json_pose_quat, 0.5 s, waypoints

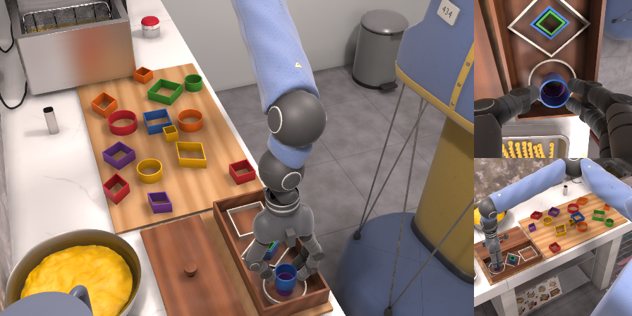R 746 219 80, -5 7 -100, -97 24 7, 38, tips 0 -30 177, 15 30 178, -15 30 178. Base. Camera 1139 752 958, -35 -66 -67, -88 47 0
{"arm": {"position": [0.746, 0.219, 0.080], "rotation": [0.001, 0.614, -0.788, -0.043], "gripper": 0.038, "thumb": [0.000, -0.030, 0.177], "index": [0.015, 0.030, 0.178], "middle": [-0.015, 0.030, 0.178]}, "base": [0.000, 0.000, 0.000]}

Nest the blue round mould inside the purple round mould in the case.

{"arm": {"position": [0.746, 0.221, 0.057], "rotation": [0.021, 0.614, -0.789, -0.005], "gripper": 0.023, "thumb": [0.000, -0.026, 0.176], "index": [0.015, 0.026, 0.177], "middle": [-0.015, 0.028, 0.178]}}
